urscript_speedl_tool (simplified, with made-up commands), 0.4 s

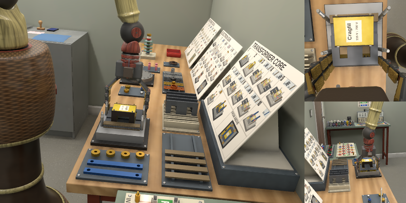R -55 454 918, -1 99 -17, -100 -1 4, 119. Base. Camera 498, 4 41 91, 100 -9 0

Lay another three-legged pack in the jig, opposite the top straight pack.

speedl(in_tool([0.000, 0.000, 0.000, 0.00, 0.00, 0.00]), a=5)
rq_move(5)
set_base([0.000, 0.000, 0.000])
